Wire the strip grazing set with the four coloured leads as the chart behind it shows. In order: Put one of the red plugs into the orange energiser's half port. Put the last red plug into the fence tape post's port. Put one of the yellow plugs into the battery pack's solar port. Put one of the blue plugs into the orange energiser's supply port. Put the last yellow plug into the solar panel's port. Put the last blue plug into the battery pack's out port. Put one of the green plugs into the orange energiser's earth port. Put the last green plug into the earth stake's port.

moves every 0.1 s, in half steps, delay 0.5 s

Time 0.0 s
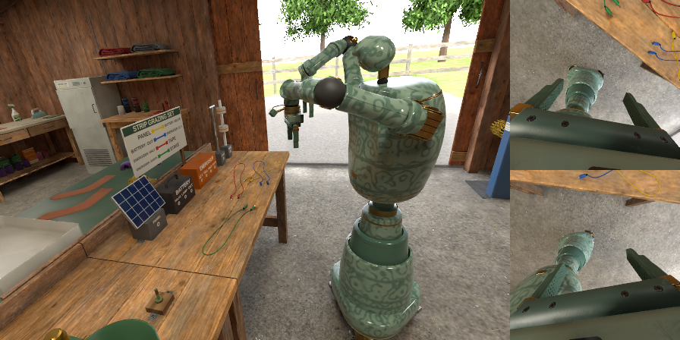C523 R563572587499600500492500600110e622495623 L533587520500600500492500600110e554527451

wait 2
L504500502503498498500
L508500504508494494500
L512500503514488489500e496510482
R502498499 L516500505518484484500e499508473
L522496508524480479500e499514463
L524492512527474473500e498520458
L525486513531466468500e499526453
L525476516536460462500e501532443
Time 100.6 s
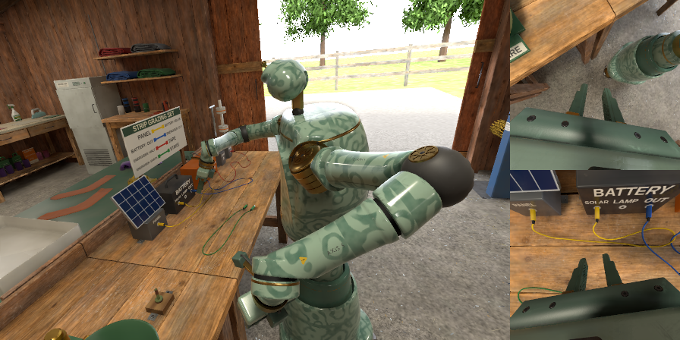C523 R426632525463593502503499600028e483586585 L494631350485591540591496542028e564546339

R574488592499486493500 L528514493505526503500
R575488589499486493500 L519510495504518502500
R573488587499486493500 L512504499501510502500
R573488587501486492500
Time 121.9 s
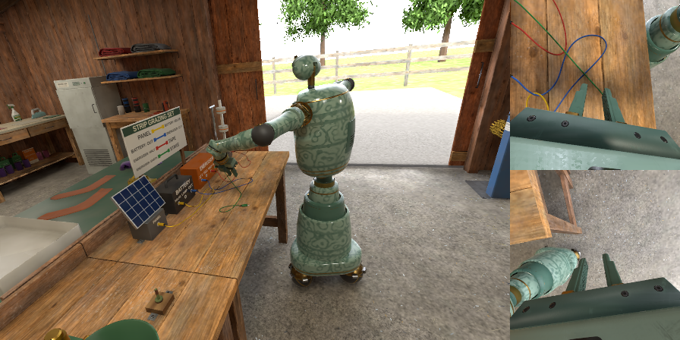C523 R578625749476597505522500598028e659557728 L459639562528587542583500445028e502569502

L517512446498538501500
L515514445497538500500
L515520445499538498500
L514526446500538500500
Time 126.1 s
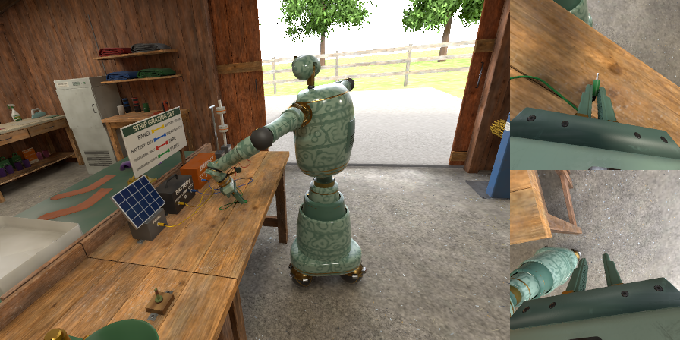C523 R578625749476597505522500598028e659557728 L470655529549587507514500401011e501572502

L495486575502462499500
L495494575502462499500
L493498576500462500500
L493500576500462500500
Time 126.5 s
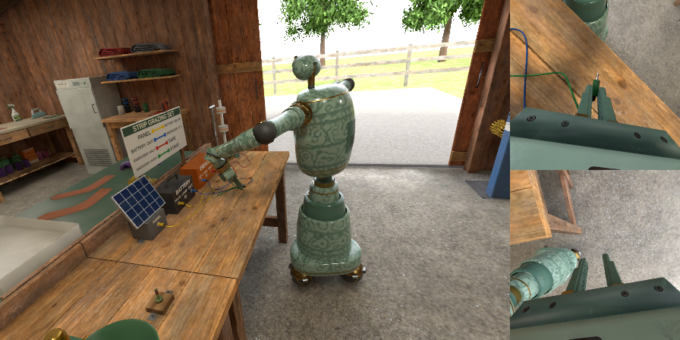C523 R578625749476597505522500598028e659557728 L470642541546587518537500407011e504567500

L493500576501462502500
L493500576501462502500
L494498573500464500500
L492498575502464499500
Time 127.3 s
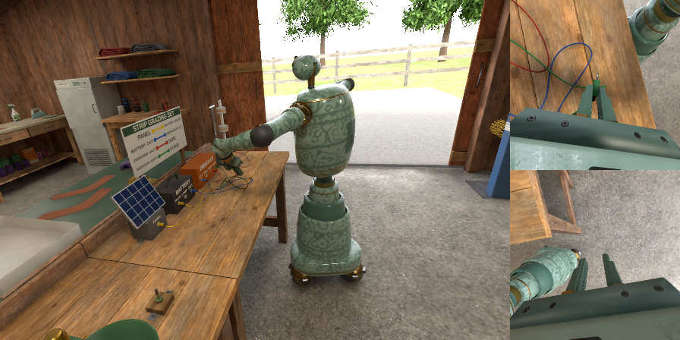C523 R578624749476597505522500598028e659557728 L467640574529587540581500442011e500572503

L491498573500462500500
L493500572500462500500
L493500572500462500500
L493498572500462500500
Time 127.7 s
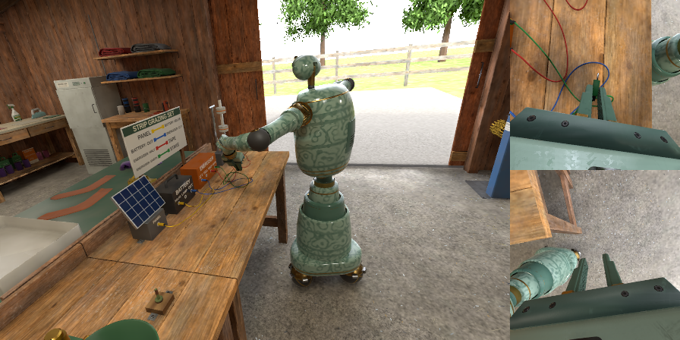C523 R578625749476597505522500598028e659557728 L465640590517587547594500467011e496576506

L493498572500462500500
L493498572501462502500
L493500572501462502500
L493500569500460500500
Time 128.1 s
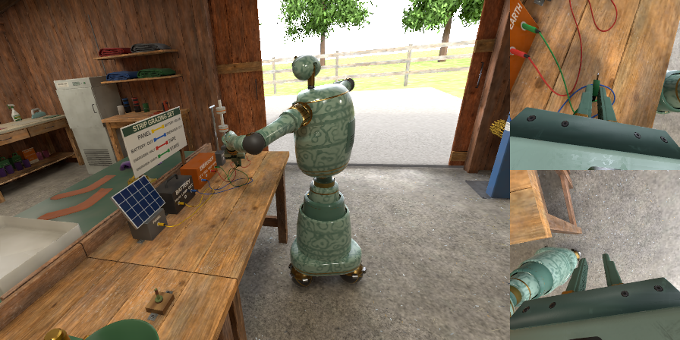C523 R578624749476597505522500598028e659557728 L463640605503587550600500494011e490582513

L493498569500460500500
L493498569500462500500
L491498570500462500500
L493500569500462500500
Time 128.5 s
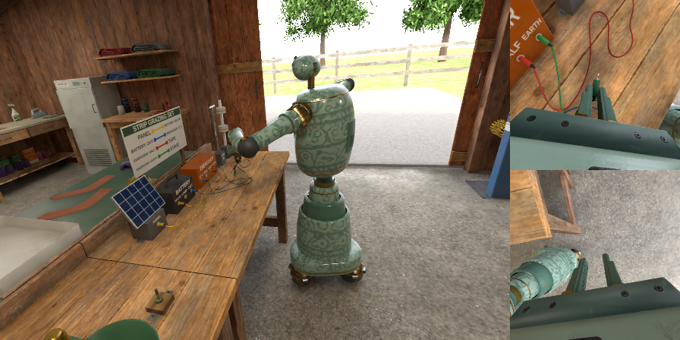C523 R578625749476597505522500598028e659557728 L461640621489587549598500522011e483589524

L494498571500462500500
L495500568500462500500
L493498566501462502500
L495498568501462502500
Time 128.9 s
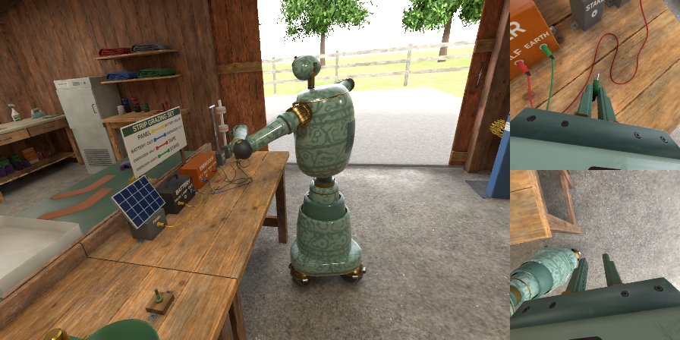C523 R578625749476597505522500598028e659557728 L459640636476587543587500549011e476595540

L495498568500462500500
L495502565500462500500
L488510560501462502500
L478522553501464502500
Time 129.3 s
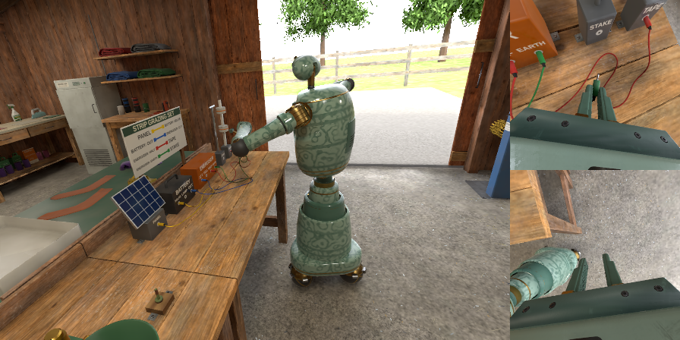C523 R578625749476597505522500598028e659557728 L457640651464587535570500571011e473599561

L468536537502468499500
L462548522502472499500
L465546510500480500500
L472536504501486502500
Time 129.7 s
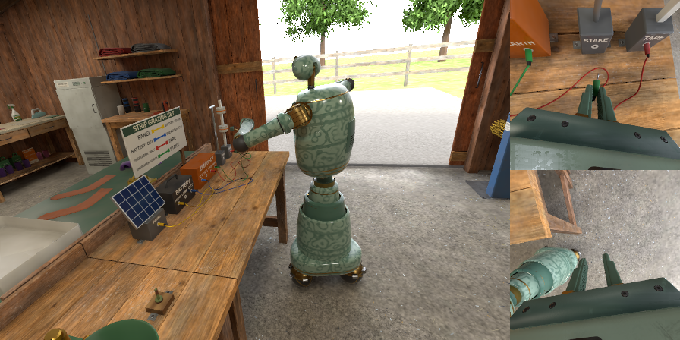C523 R578625749476597505522500598028e659557728 L455641666455587523547501588011e474600581

L484520500
hold
hold
hold
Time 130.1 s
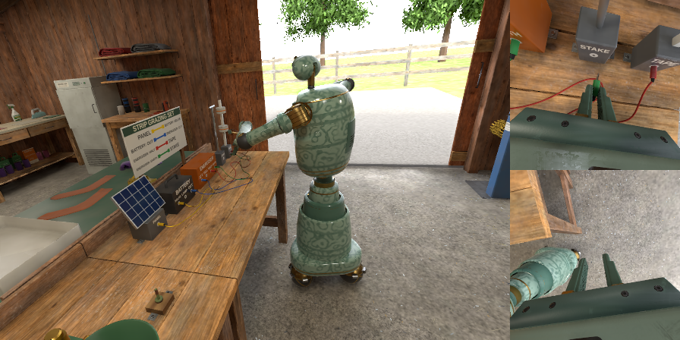C523 R578625749476597505522500598028e659557728 L447650672452587513528501596011e478602592

hold
L489500496
L479500493
L475500494
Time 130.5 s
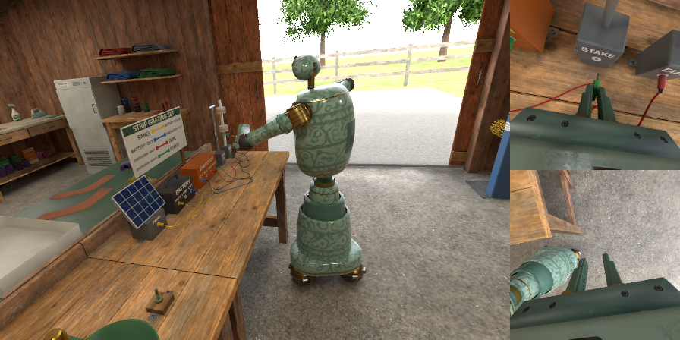C523 R578625749476597505522500598028e659557728 L445653672451586513525500597011e479603593

L478498497e494488499
L484498500
L488498501
L490500503
L490498503
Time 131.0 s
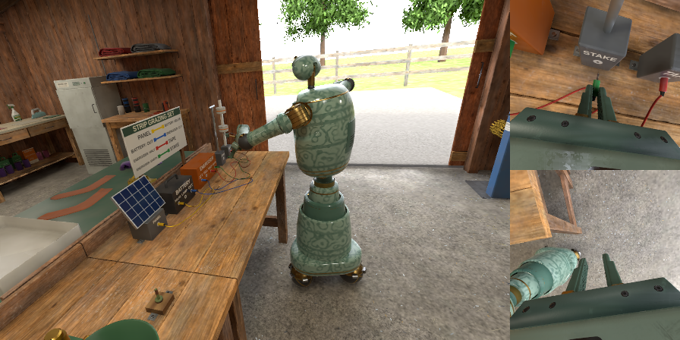C523 R578625749476597505522500598028e659557728 L443653671451586512525500597011e479602592

hold
hold
hold
L491498502
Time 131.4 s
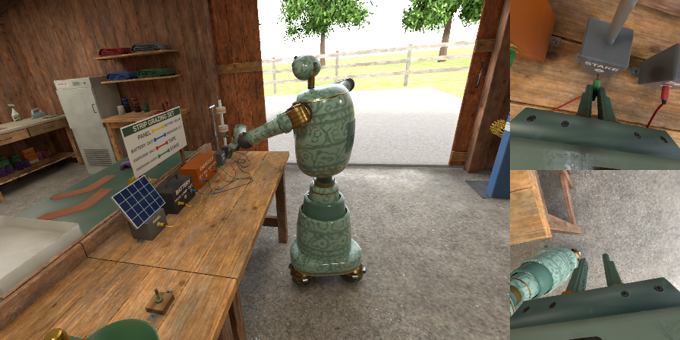C523 R578625749476597505522500598028e659557728 L439653671451586512525500597011e478601593

L485498504
L478498504
L471498505
L465500507
L461500508
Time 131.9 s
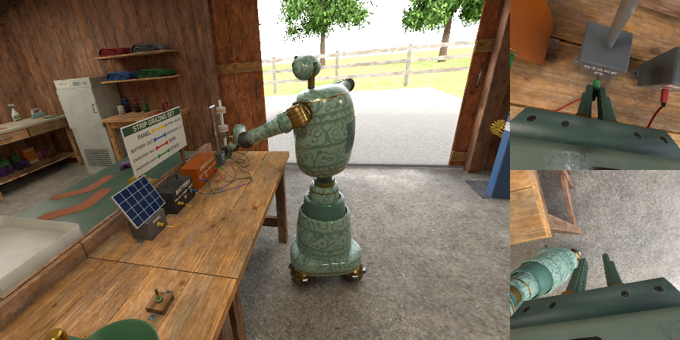C523 R578625749476597505522500598028e659557728 L438653671452587512525500597011e478601594

hold
L467498506
hold
hold
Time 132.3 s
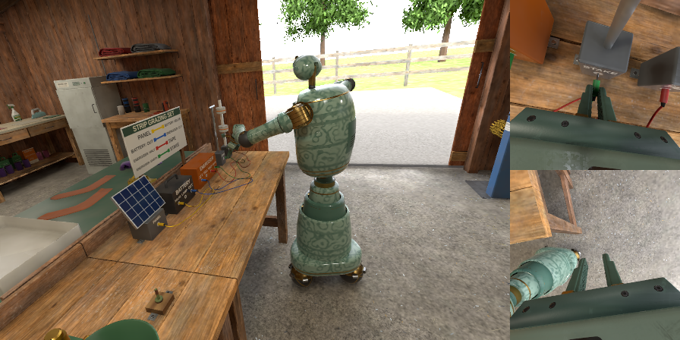C523 R579624749476597505522500598028e659557727 L438653671454588512525500597011e479600596

hold
L478498504
L486498501
L494498499
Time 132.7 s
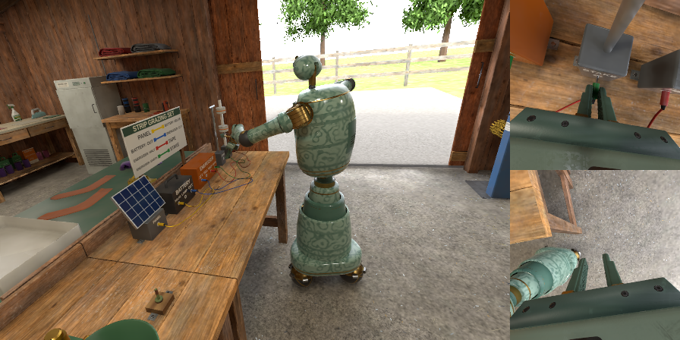C523 R579624749476597505522500598028e659557728 L437653672454588511525500597011e479600596

L502498499
L502498499
hold
hold
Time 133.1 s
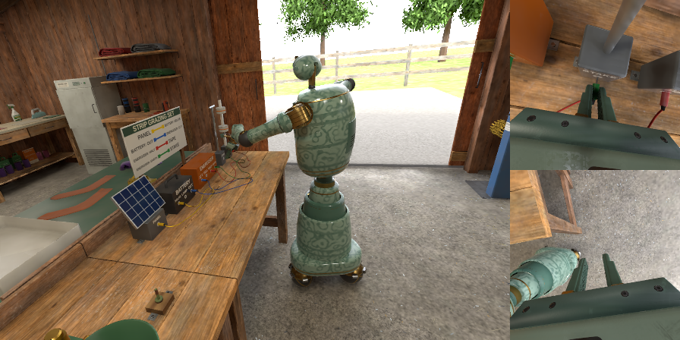C523 R578624749476597505522500598028e659557728 L437653672453588512525500597011e479600595

hold
hold
hold
L503498498
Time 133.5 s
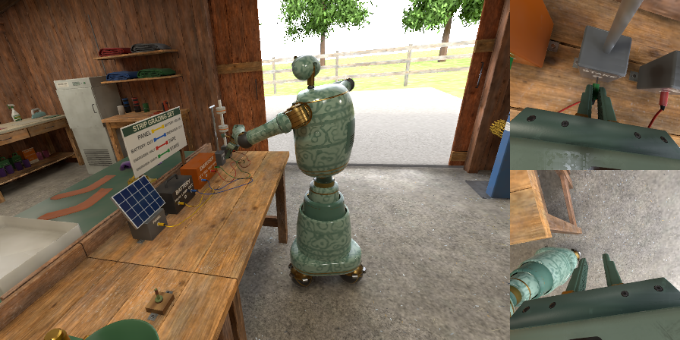C523 R578625749476597505522500598028e659557728 L437653672451586513525500597011e478601594

hold
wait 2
L509500498
L519500495
L525498493
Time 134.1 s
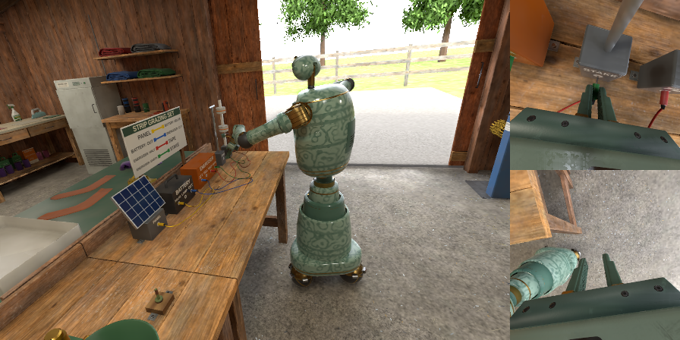C523 R578625749476597505522500598028e659557728 L437653671451586513525500597011e478601594

L526498495
L527500502
L525500506
L518498506
hold
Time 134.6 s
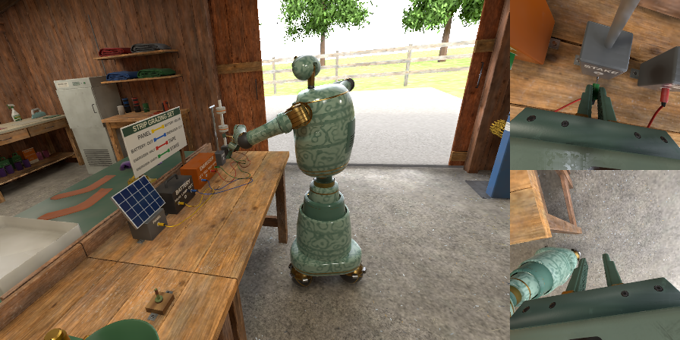C523 R578625749476597505522500598028e659557728 L440653671451586513525500597011e478602592

hold
hold
hold
hold
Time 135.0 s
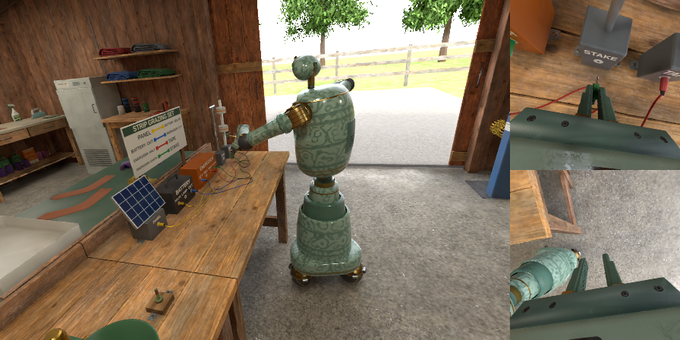C523 R578625749476597505522500598028e659557728 L445653671451586513525500597011e479603593

L488500497
L475502497
L468502497
L470500501
L476498501
L481498502
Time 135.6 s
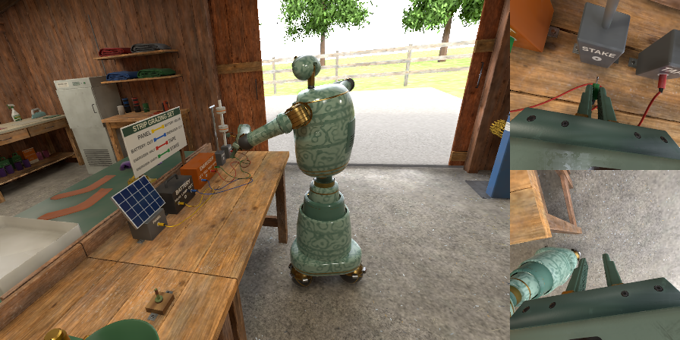C523 R578625749476597505522500598028e659557728 L445653671451586513525500597011e479603593

L485500504
L487500503
hold
hold
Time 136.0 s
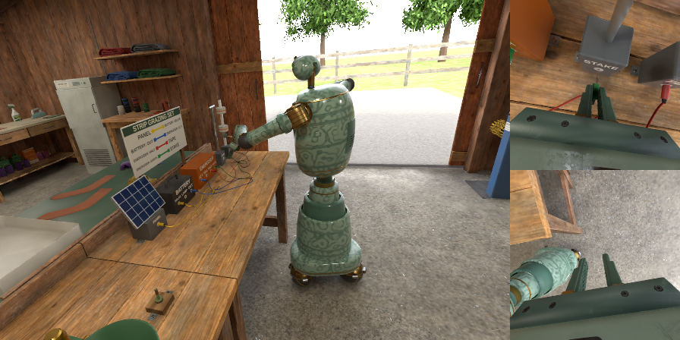C523 R578625749476597505522500598028e659557728 L439653671451586512525500597011e479602594

hold
L499498498
L505498496e497496492
L508502497
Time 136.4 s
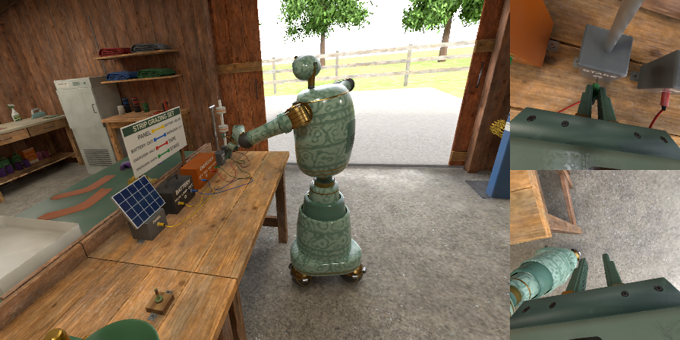C523 R578624749476597505522500598028e659557728 L437653672452587512525500597011e479601595

hold
L500502500
L494500502
L491498502
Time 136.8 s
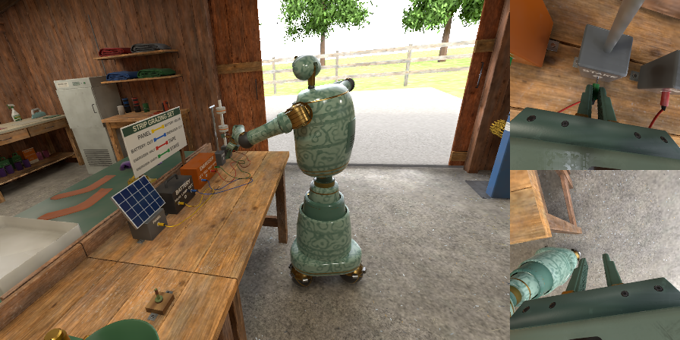C523 R578625749476597505522500598028e659557728 L437653672451586512525500597011e479601594

L491498502
L493498501
hold
hold
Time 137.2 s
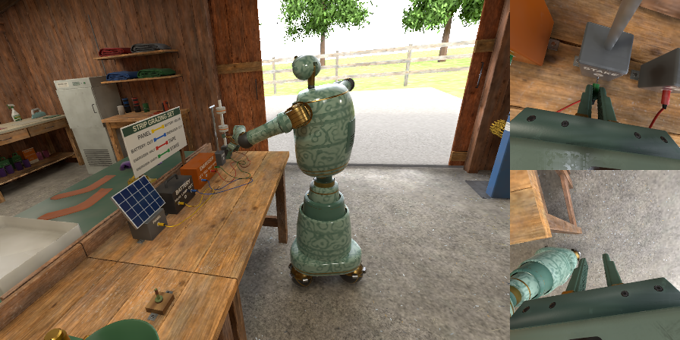C523 R578625749476597505522500598028e659557728 L437654671451586512525500597011e479601594

hold
L493496501
L487496503
L482498504
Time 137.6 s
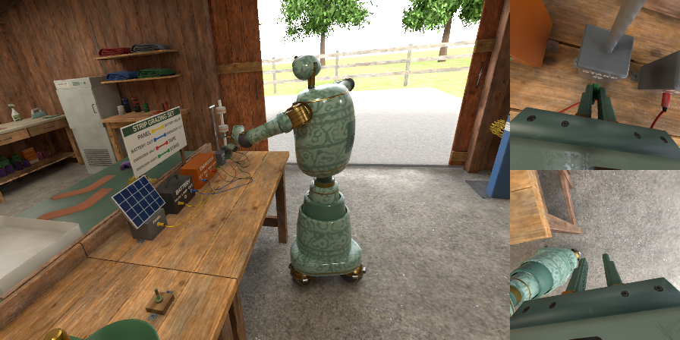C523 R578625749476597505522500598028e659557728 L436654672452587513525500597011e479600595

L481498505
L478498504
L475498504
L480500503
